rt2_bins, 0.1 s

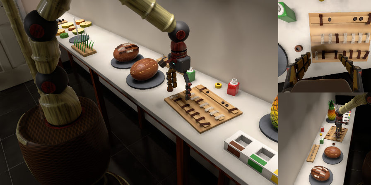R 529 -191 917, 1 -1 -100, 3 -100 1, 103. Base. Camera 48 -921 1510, 30 77 -55, 90 -43 -11

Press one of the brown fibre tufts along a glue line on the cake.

0 127 129 125 128 128 127 124 128 128 128
